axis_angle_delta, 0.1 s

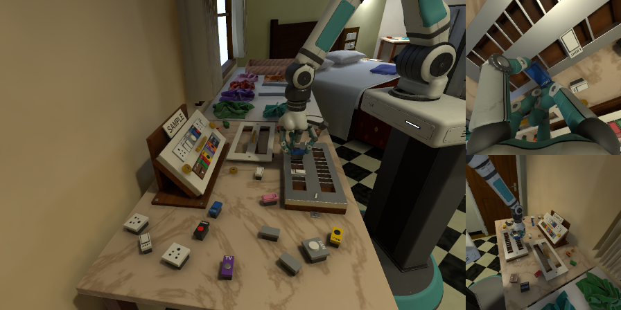R 465 -9 873, 0 0 -100, 94 -33 0, 37, tips 0 -47 147, -20 7 91, 9 13 147, -8 14 148, 13 4 118. Base. Camera 779 683 1294, -13 -85 -51, -98 17 -5

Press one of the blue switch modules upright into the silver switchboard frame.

position: -0.1 -0.1 -0.3; rotation: -0.02 -0.65 -0.76 0.7; gripper: 3.3; thumb: 0.0 0.3 0.0; index: 0.0 0.0 0.2; middle: 0.0 -0.1 -0.1; ring: 0.0 -0.2 0.0; little: 0.1 0.1 -0.2
